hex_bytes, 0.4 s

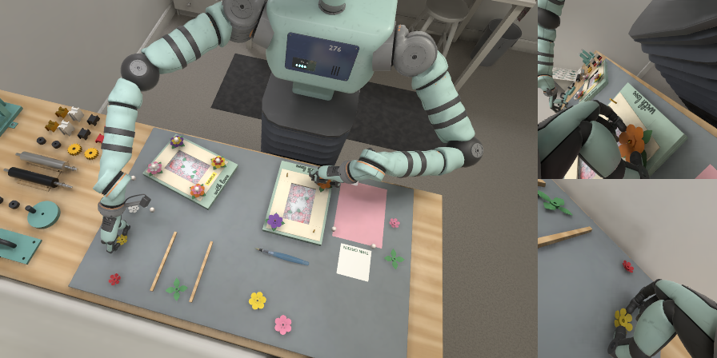R -387 900 270, 0 100 0, -35 0 -94, 13, tips 14 21 91, 15 55 92, 5 37 56. L 204 869 451, 0 100 0, 97 0 -26, 21, tips 14 -15 91, 14 -61 91, 5 -37 57. Base. Camera 911, 3 88 47, 100 -4 0

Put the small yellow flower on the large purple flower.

800800800800800800E128008008008008008008008008007F87FE840800800800C4E800800800800800800800800800800800800
